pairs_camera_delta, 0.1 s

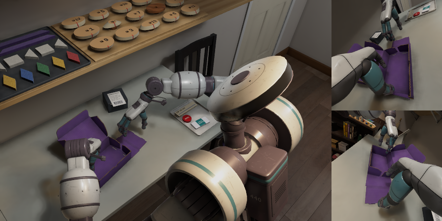R -163 98 1608, -9 80 59, -84 26 -48, 92, tips 21 2 153, 30 114 155, 6 114 155. L -327 230 1435, -9 71 70, -10 69 -72, 46, tips 21 -13 153, 22 -104 155, 9 -55 93. Base. Camera 2087, 7 -72 -69

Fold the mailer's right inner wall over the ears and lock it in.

R: position x=+9 y=-3 z=+24 rotation rx=+1.6 ry=-7.9 rz=-6.7 thumb thumb_x=+0 thumb_y=+0 thumb_z=+0 index index_x=+0 index_y=+0 index_z=+0 middle middle_x=+0 middle_y=+0 middle_z=+0 | L: position x=+10 y=-8 z=+8 rotation rx=+0.8 ry=-5.7 rz=-5.7 grip=+1 thumb thumb_x=+0 thumb_y=+2 thumb_z=+0 index index_x=+0 index_y=-2 index_z=+0 middle middle_x=+0 middle_y=+0 middle_z=+0 | base forward=+0 left=+0 turn_left=+0.0
